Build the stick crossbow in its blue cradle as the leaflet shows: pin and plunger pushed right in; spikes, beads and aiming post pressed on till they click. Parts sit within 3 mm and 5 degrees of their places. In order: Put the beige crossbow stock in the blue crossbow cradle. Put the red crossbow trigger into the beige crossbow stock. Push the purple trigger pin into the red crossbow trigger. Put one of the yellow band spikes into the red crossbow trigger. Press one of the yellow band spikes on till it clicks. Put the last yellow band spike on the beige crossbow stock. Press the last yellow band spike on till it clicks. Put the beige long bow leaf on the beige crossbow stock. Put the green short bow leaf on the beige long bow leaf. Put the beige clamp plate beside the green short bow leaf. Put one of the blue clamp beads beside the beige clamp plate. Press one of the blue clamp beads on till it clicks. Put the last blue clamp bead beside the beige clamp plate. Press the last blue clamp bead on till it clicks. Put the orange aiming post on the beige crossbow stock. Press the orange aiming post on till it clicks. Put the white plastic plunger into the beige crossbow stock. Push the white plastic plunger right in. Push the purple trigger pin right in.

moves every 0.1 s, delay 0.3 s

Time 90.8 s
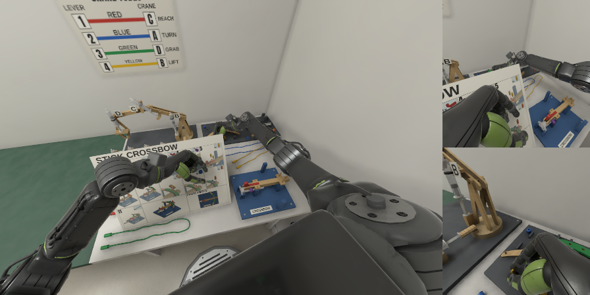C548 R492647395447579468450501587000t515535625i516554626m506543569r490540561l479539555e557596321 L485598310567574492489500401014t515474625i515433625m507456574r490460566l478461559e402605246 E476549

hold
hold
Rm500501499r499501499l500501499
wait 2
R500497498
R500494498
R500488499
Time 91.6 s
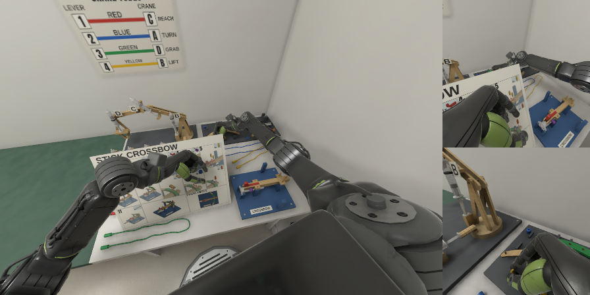C548 R492647395447579468450502587000t515535625i516554626m506544565r490542557l478541552e557596321 L485598311567574492489500401014t515474625i515433625m507456574r490460566l478461559e402605247 E476549

R499481498
R495473497500503500500
R490467495500506500500
R484461492500508500500
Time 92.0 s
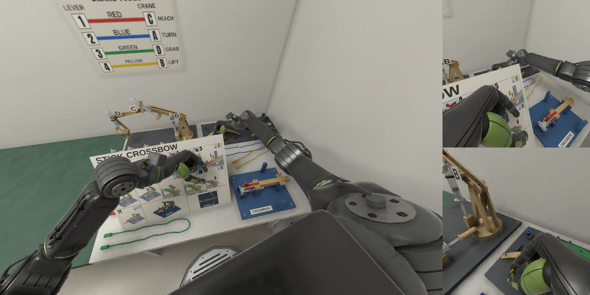C548 R492644395447579468450502587000t515535625i516554626m506544565r490542557l478541552e558595321 L485598310567574492489500401014t515474625i515433625m507456574r490460566l478461559e402605246 E476549

R478457490500511500500
R474457490499512500500e506489505
R474460490499512500500e499489507
R480469492499509500500
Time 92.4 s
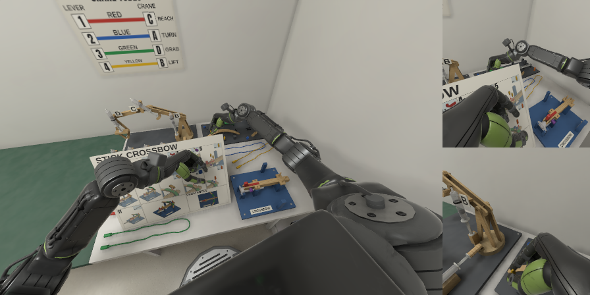C548 R486629393445579474459502591000t515535625i516554626m506544565r490542557l478541552e564594321 L485598310567574492489500401014t515474625i515433625m507456574r490460566l478461559e402605246 E476549

R486480494499506500500
R493490497
hold
R500499498500500500500
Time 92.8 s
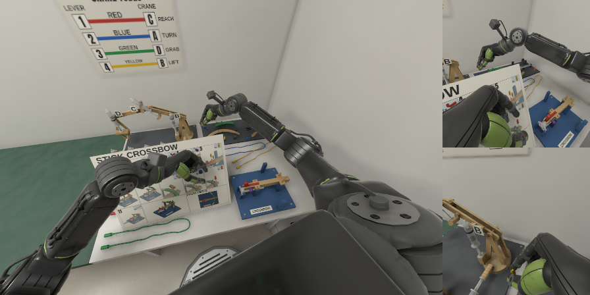C548 R477615391442579482474503596000t515535625i516554626m506544565r490542557l478541552e565591323 L485599311567574492489500401014t515474625i515433625m507456574r490460566l478461559e402605247 E476549

hold
hold
hold
hold
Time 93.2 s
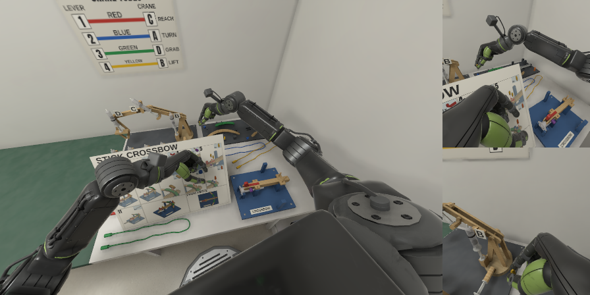C548 R476613390442579482475503597000t515535625i516554626m506544565r490542557l478541552e564590323 L485599310567574492489500401014t515474625i515433625m507456574r490460566l478461559e402605246 E476549

Rt502509497 B498501496
B494503486
B487506471
B480509457
B475512445
B471515436
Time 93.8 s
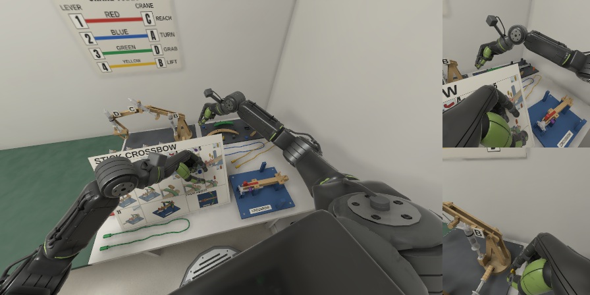C548 R476614390442579482475503597000t515535624i516554626m506544565r490542557l478541552e565590322 L485599310567574492489500401014t515474625i515433625m507456574r490460566l478461559e402605246 E476549

B469516430
B468516428
B469516430
B471515435
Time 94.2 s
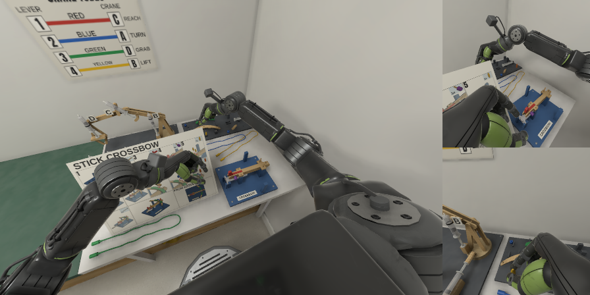C548 R476613390442579482475503597000t516535624i516554626m506544565r490542557l478541552e565590323 L485598310567574492489500401014t515474625i515433625m507456574r490460566l478461559e401605246 E476549

B475513443
B479510454
B485507467
B492504482
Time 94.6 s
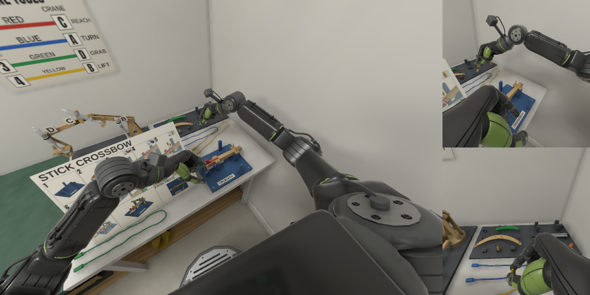C548 R476613390442579482475503597000t516535624i516554626m506544565r490542557l478541552e564590324 L485599311567574492489500401014t515474625i515433625m507456574r490460566l478461559e401605247 E476549

hold
hold
hold
hold
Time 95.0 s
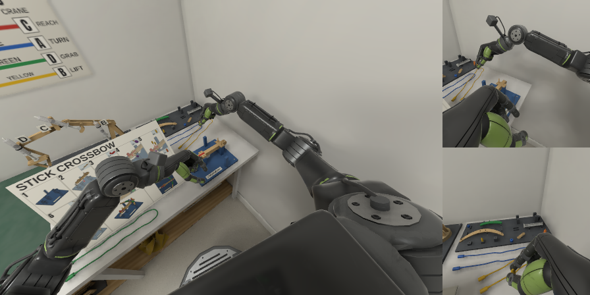C548 R476613391442579483475503597000t516535624i516554626m506544565r490542557l478541552e564590325 L485599311567574492489500401014t515474625i515433625m507456574r490460566l478461559e401605248 E476549

hold
hold
hold
hold
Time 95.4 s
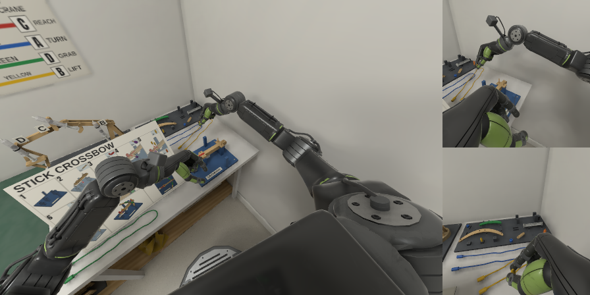C548 R476614390442579482475503597000t516535624i516554626m506544565r490542557l478541552e565590323 L485599310567574492489500401014t515474625i515433625m507456574r490460566l478461559e402605246 E476549

hold
L500499499
R500499494500501500500 L499500501
R500502486500502500500 L496503506500498500500
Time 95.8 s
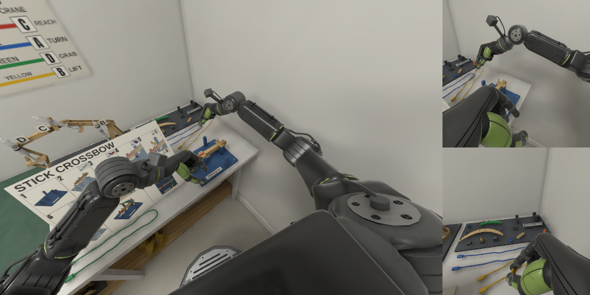C548 R476613390442579482475503597000t516535624i516554626m506544565r490542557l478541552e564590323 L485599311567574492489500401014t515474625i515433625m507456574r490460566l478461559e402605247 E476549

R501506475500504500500 L492506514500496500500
R502509462500506500500 L487511523500494500500
R502511453499508499500 L484514531500493500500r500500501
R501513450499509499500 L482516535500492500500
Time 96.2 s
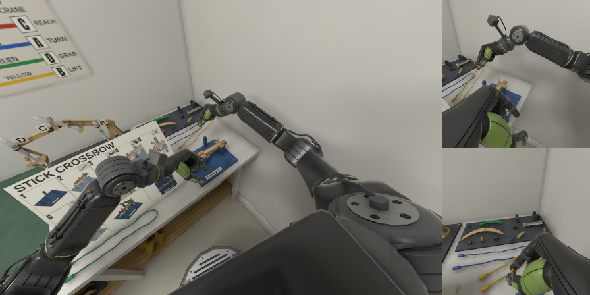C548 R476614388442579483476503597000t516535624i516554626m506544565r490542557l478541552e566591322 L485599312567574493490500401014t515474625i515433625m507456574r490460566l478461559e402605246 E476549

R500514456500507500500 L481517536501491500500
R500516467500505500500 L480518536501491500500
R500515480499503500500 L481517536500492500500
R499512491 L482515534500492501500
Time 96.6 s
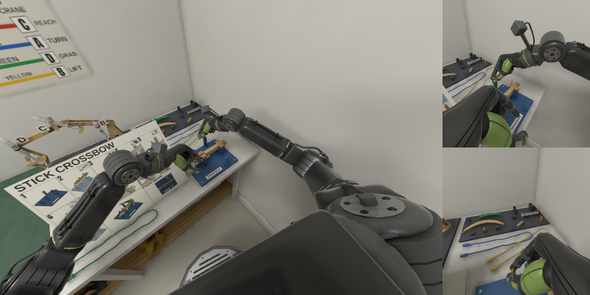C548 R477619370441580490488504599000t516535624i516554626m506544565r490542557l478541552e573599314 L478605325567574499500499400014t515474625i515433625m507456574r490460566l478461559e403605247 E476549

R500507498 L486512527501493501500
R500503499 L491508518501495500500
L494504510
hold
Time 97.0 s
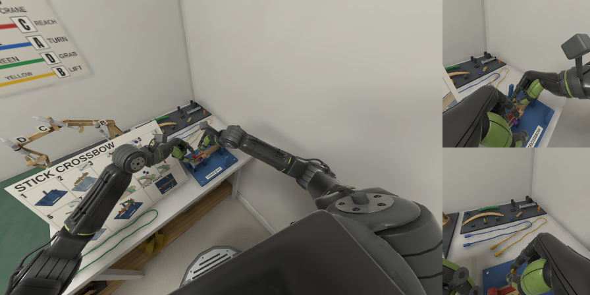C548 R477626361440580492493504600000t516535624i516554626m506544565r490542557l478541552e575604309 L470613342567574507512499401014t515474625i515433625m507456574r490460566l478461559e406606251 E476549

hold
Rt500508498
L500499499500499500500
hold
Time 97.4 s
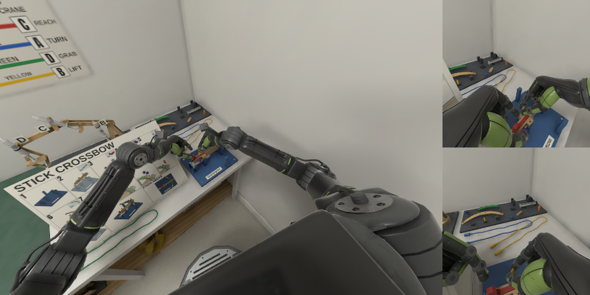C548 R477627361440580492493505600000t516535624i516554626m506544565r490542557l478541552e576604308 L467616347566574510516500401014t515474625i515433625m507456574r490460566l478461559e407605252 E476549

hold
R500502499
R501505500
hold
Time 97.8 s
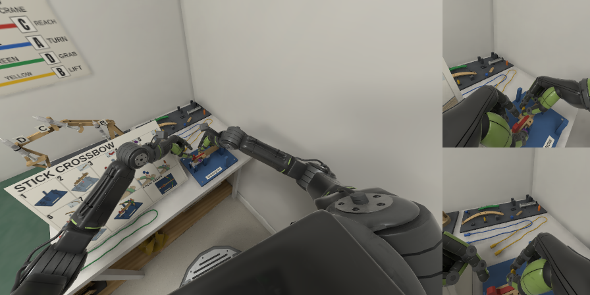C548 R477627361440580492493505600000t515535625i516554626m506544565r490542557l478541552e576604308 L467616347566574511517500401014t515474625i515433625m507456574r490460566l478461559e407606252 E476549

R500500499
hold
hold
R500499499 L502501502
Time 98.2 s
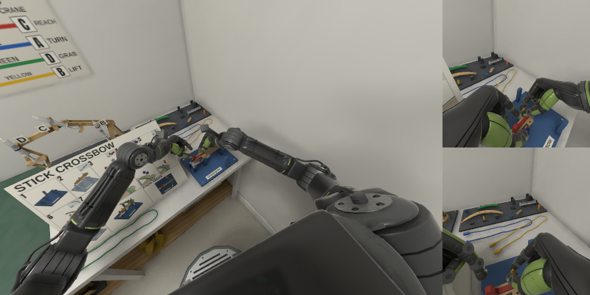C548 R477628361440580492493505600000t515535625i516554626m506544565r490542557l478541552e576605308 L467616347566574511517500401014t515474625i515433625m507456574r490460566l478461559e407606252 E476549

R500500499 L506503505
R500501499 L509504509
L509504511
L510504511
L510504510
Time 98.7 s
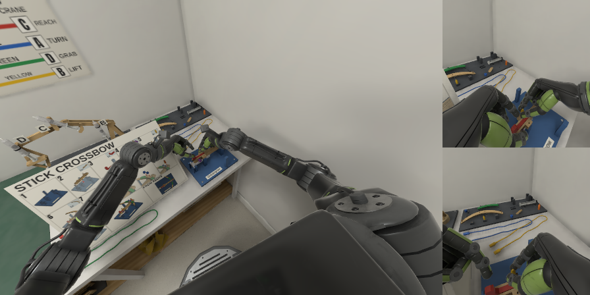C548 R477629361440580492493505600000t515535625i516554626m506544565r490542557l478541552e576605308 L469617349566574511517500401014t515474625i515433625m507456574r490460566l478461559e409606253 E476549

L508504508
L506503507
L503501504
hold
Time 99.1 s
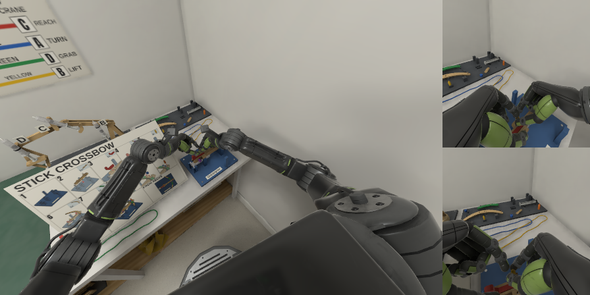C548 R477629361440580492493505600000t515535625i516554626m506544565r490542557l478541552e576605307 L473619354566574511516500401014t515474625i515433625m507456574r490460566l478461559e413606257 E476549

L500499498
hold
hold
hold
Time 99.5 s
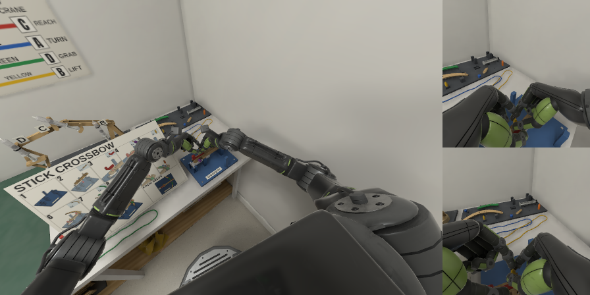C548 R477629361440580492493505600000t515535625i516554626m506544565r490542557l478541552e576605307 L474620356566574511517500401014t515474625i515433625m507456574r490460566l478461559e415605259 E476549

L499501499
L499503498
R499500499 L499504498
L499503498
L500502499
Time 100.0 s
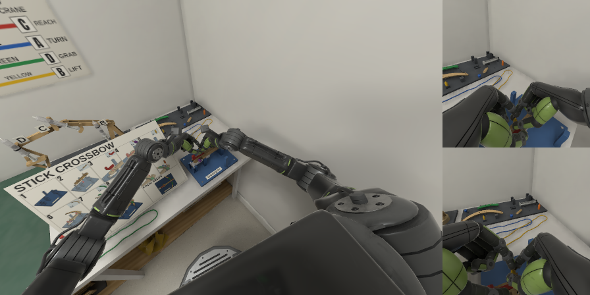C548 R477629361440580492493505600000t515535625i516554626m506544565r490542557l478541552e576605307 L474621356566574511517500401014t515474625i515433625m507456574r490460566l478461559e415606259 E476549

R500499499 L500502499
L500502499
hold
R500500499 L499501499
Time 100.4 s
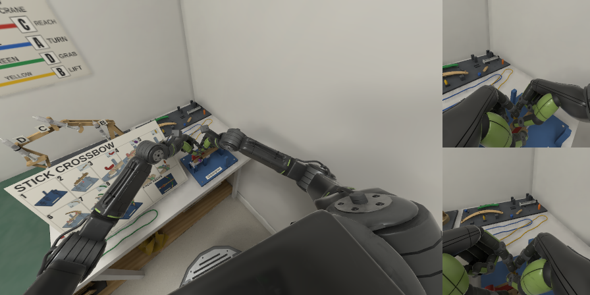C548 R477629361440580492493505600000t515535625i516554626m506544565r490542557l478541552e576605308 L474623356566574511517500401014t515474625i515433625m507456574r490460566l478461559e415606258 E476549

L499502499
R500501498 L500502498
L500502499
L500502499i500498501
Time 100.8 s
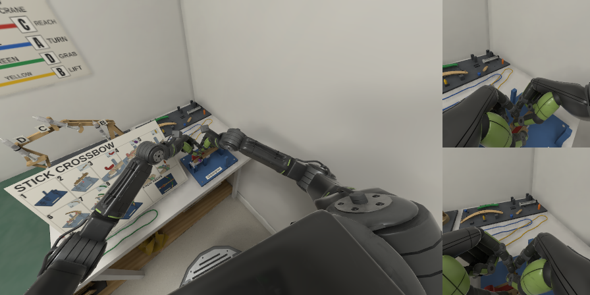C548 R477629361440580492493505600000t515535625i516554626m506544565r490542557l478541552e576605308 L474623356566574511517500401014t515474625i515434625m507456574r490460566l478461559e416606258 E476549

hold
Li499497501
Li499496501
hold
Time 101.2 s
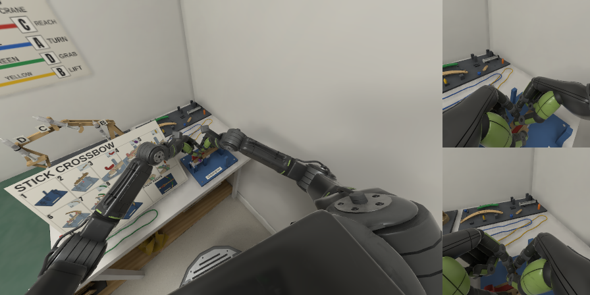C548 R477629361440580492493504600000t515536624i516554626m506544565r490542557l478541552e576605308 L474624356566574511517500401013t515474625i516435625m507456574r490460566l478461559e416607258 E476549

hold
R499500498t500504499i501495499
R499500497t500499500i500499500 Li499496500
Rt500497500i500502500 L500502499i499495500
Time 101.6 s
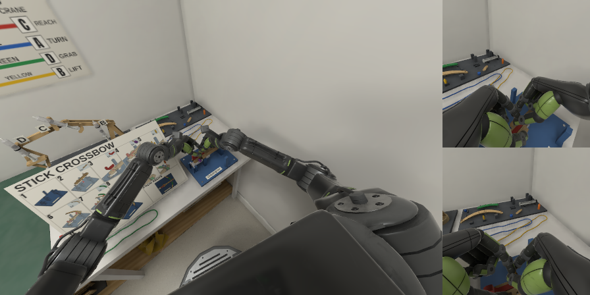C548 R477629361440580492493504600000t515536624i516554626m506544565r490542557l478541552e576605308 L474624356566574511517500401013t515474625i516434626m507456574r490460566l478461559e416607258 E476549

R499500498t500495500i499505500 L500504499
R499500499t500491500i499512500m500500502r500500502l500500502 L500504499i499497501
R499499498t500496500i498515499m500499506 L500502498
R500499498m500500504r500499506l501497503 L500502498i500501500
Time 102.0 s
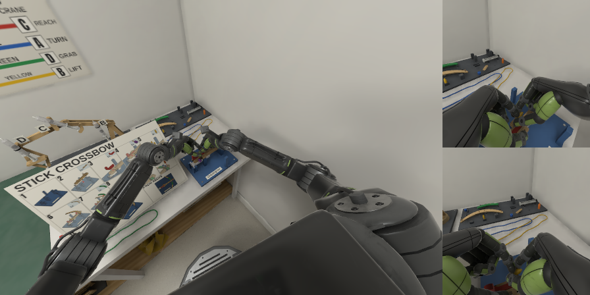C548 R477630361440580492493505600000t515534624i516555626m506544565r490542557l478541552e576605307 L474625356566574511517500401014t515474625i515433625m507456574r490460566l478461559e416607258 E476549

R500499499i500502499m500500502l501498504 L500502499i500503499
R500500499m500500502r500500503 L499502499
Ri501496500r500500502 L499501499
Ri500498500m500500502r500500502l500500502 L499501498
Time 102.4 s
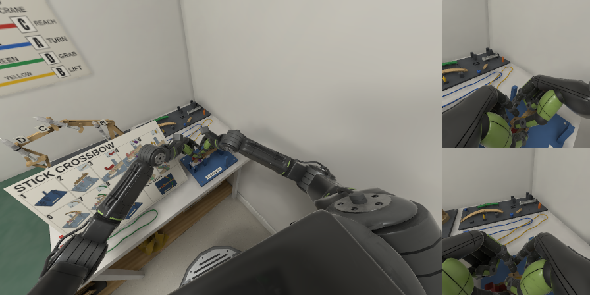C548 R477630360440580492493505600012t515529624i515569626m507544569r490541562l478539555e576605307 L474627356566574511517500401015t515474625i515431626m507456574r490460566l478461559e416607257 E476549

Rm500500502
Rm500500502
Ri500499500m500500502r500499501l501500501
Rm500500502
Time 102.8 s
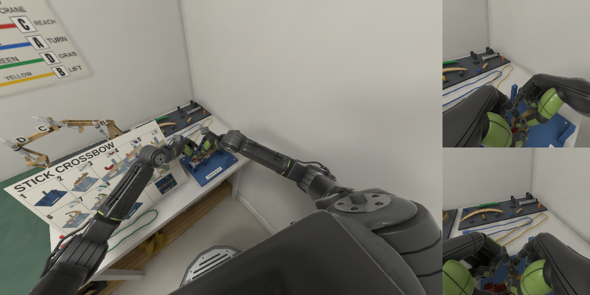C548 R477631360440580492493505600010t515529624i515565626m507544571r490541565l478539558e576606307 L474628356566574511517500401014t515474625i515432625m507456574r490460566l478461559e416608257 E476549

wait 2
L500495499
L500492499
R500499499 L500489499
L499489499
L499488499
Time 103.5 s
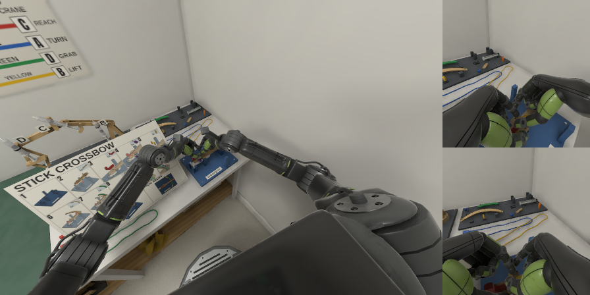C548 R477631360440580492493505600010t515529624i515564626m507543574r490540566l479539560e576606307 L474627356566574511517500401014t515474625i515432625m507456574r490460566l478461559e416608257 E476549

L499489499
L499492499
hold
hold
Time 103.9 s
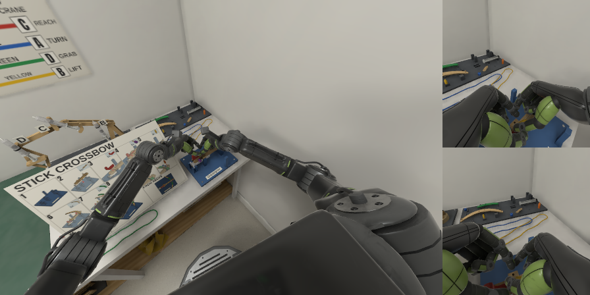C548 R477631361440580492493505600010t515529624i515564626m507543574r490540566l479539560e576606307 L474622356566574511517500401014t515474625i515432625m507456574r490460566l478461559e416607258 E476549

hold
R499497499 L500496498
R500496499 L500492498
R502492499e502495504 L498486497
R505489499e505493505 L495480494500500501500
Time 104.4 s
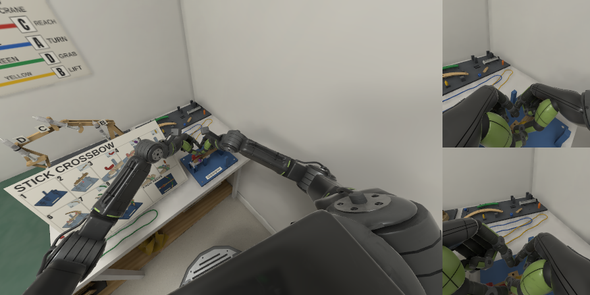C548 R477631361440580492493505600010t515529624i515564626m507543574r490540566l479539560e576606307 L474621356566574511517500401014t515474625i515432625m507456574r490460566l478461559e415606258 E476549

R510487498 L493475491500500503500e488489503
R514486495 L492474489499500506500
R515489486501502502500 L492477490498499510500
R514494475501503505500 L492481491497498513500
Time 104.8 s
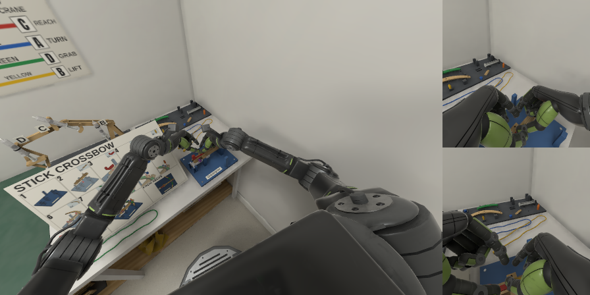C548 R479627361440580492493505600010t515529624i515564626m507543574r490540566l479539560e577604308 L473615354565575511517500401014t515474625i515432625m507456574r490460566l478461559e414604259 E476549

R513500463502504507500 L492482491497498516500
R511503456502504508500 L492483491496498517500
R509504455502504509500 L493484491496497517500
R508504459502504508500e517510465 L492484491496497517500
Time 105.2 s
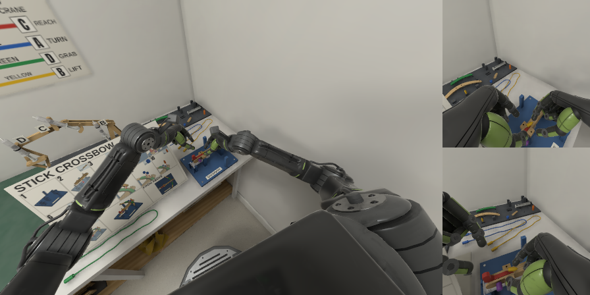C548 R485624353436577495496503600010t515529624i515564626m507543574r490540566l479539560e585603304 L469606351552585510519500402014t515474625i515432625m507456574r490460566l478461559e410598262 E476549

R505503469501503506500e512506473 L492484491497498517500
R503501480500502504500 L493486492497498515500
R501500490 L495490495497498511500
L497494496498499507500
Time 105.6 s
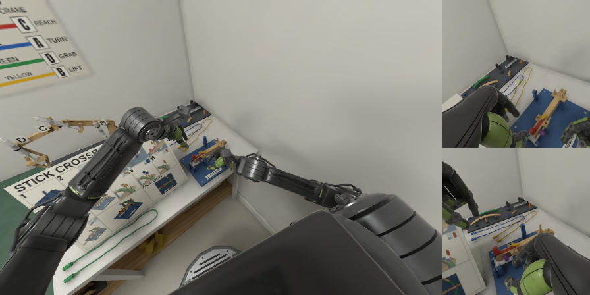C548 R489626336428569502502500600010t515529624i515564626m507543574r490540566l479539560e594607289 L465599347528596507524500403014t515474625i515432625m507456574r490460566l478461559e409589269 E476549

L498496497499500504500
hold
hold
hold
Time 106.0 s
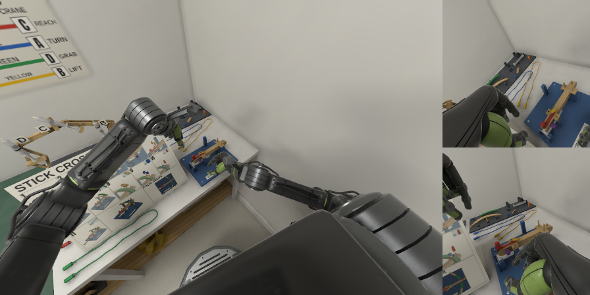C548 R489626332426567503503500600010t515529624i515564626m507543574r490540566l479539560e595608283 L462596345514599504526500403014t515474625i515432625m507456574r490460566l478461559e410583274 E476549

Lt500501500i500498501
Lt500509501i500489502
Lt500522501i500476501
Lt500529500i500472499
Lt500528498i500475497
Lt500518497i501485497
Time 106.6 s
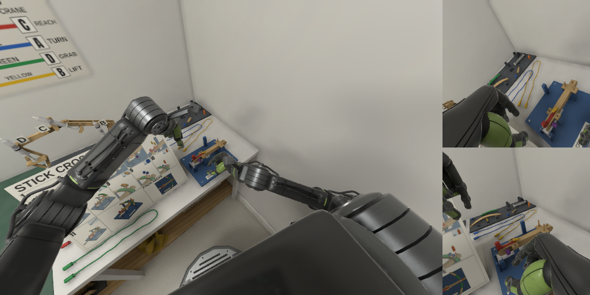C548 R489626332426567502503500600010t515529624i515564626m507543574r490540566l479539560e596608283 L462596345513599503526500403019t515476625i515428627m507456574r490460566l478461559e410582274 E476549

Lt500509498
hold
hold
B499498496
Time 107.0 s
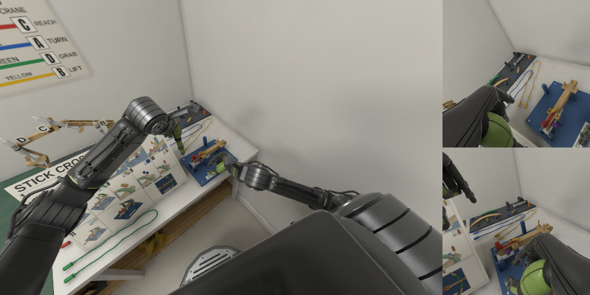C548 R489626332426567502503500600010t515529624i515564626m507543574r490540566l479539560e596608283 L462596345513599503526500403067t515509624i515397624m506456574r490460566l478461559e410582274 E476549

B496491485
B491481468
B486472453
B482466441
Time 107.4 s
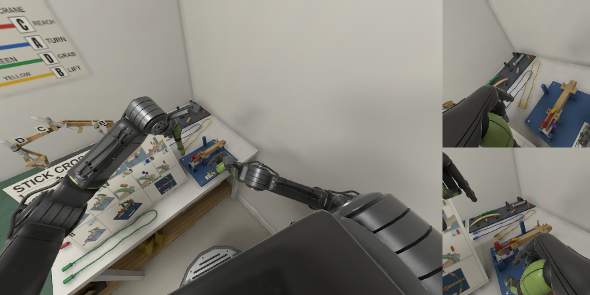C548 R489626332426567502503500600010t515529624i515564626m507543574r490540566l479539560e596608284 L463596345514599503526500403072t515512623i516394624m506456574r490460566l478461559e410582273 E476549

B479461434
B478460431
B479461433
B481465439
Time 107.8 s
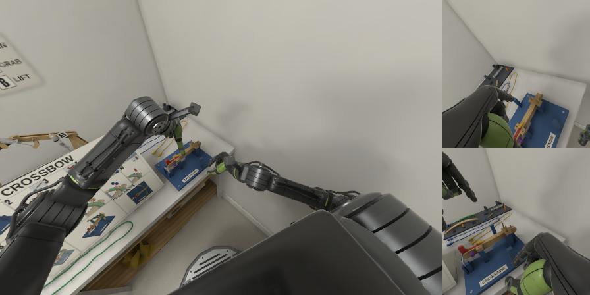C548 R490626332426567502503500600010t515529624i515564626m507543574r490540566l479539560e593608285 L463596345514599503526500403072t515512623i516394624m506456574r490460566l478461559e407582271 E476549

B485471450
B489480464
B494489481
hold
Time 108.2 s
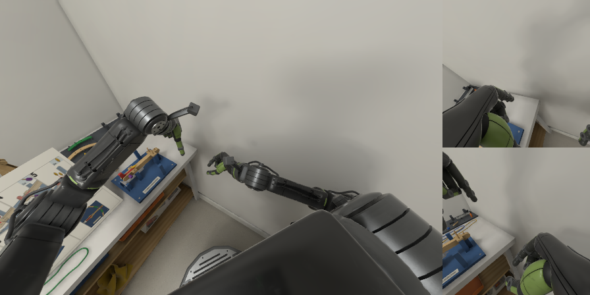C548 R489626332426567502503500600010t515529624i515564626m507543574r490540566l479539560e591608285 L462596345513599503526500403072t515512623i516394624m506456574r490460566l478461559e406582272 E476549

hold
hold
hold
L504498499
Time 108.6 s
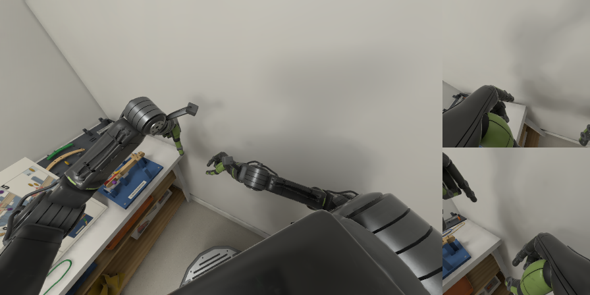C548 R488626332426567502503500600010t515529624i515564626m507543574r490540566l479539560e594609284 L461596345513599504526500403072t515512623i516394624m506456574r490460566l478461559e408582274 E476549

hold
hold
hold
hold
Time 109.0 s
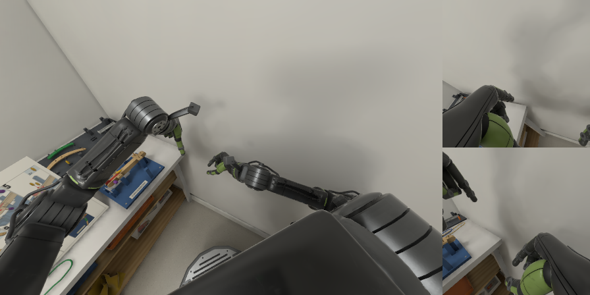C548 R489626332426567502503500600010t515529624i515564626m507543574r490540566l479539560e596608283 L462596345513599503526500403072t515512623i516394624m506456574r490460566l478461559e410582274 E476549

L497504498499499502500t500485502i499511502
L494510498497497505500t500484501e497493502
L487517497495495508500t500486499i500514499e494488502
L478522497493493511500t500492493i500511493e496492501
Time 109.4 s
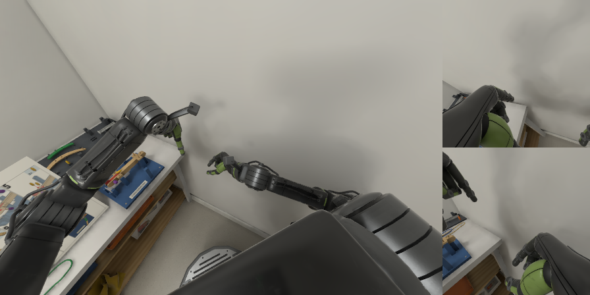C548 R489626332426567502503500600010t515529624i515564626m507543574r490540566l479539560e596608283 L462596345513599503526500403071t515512623i516395624m506456574r490460566l478461559e410582274 E476549

L472522496492491513500t500489486i500512487e499496501
L470522495492491514500t501490484i501511484e497491502
L468519495492492514500t501489488i501510489e495486503
L466517496491492514500t501489494i501510495e498489503
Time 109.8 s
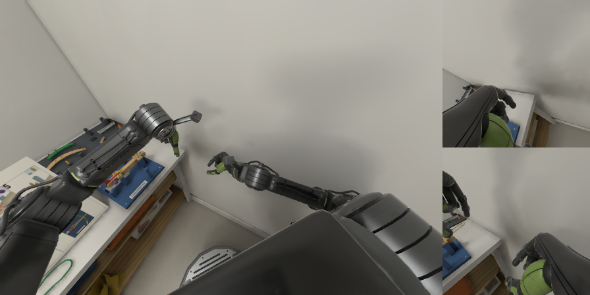C548 R489626332426567502503500600010t515529624i515564626m507543574r490540566l479539560e596608283 L454605344500600495534496406042t515492621i515414621m506456574r490460566l478461559e408579274 E476549

L465516496491492514500t501489498i501510499e501496502
L465516495491492514500t501491500e502497502
L464515495492492514500t501494500i501505500
L464513496492492514500t500498500i500502500
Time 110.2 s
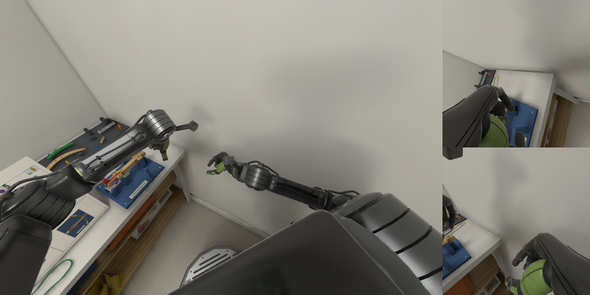C548 R489626332426567502503500600010t515529624i515564626m507543574r490540566l479539560e596608283 L440613342481596481548492412021t517478606i517428608m506456574r490460566l478461559e407575275 E476549

L464512496491492514500t500503499i501505498r500499499
L464511495491493514500t500502500i500502500
L463509495491493515500t500500499i500502500
L462507495491493515500t501492498i501506498m500500498r500500498l501499498
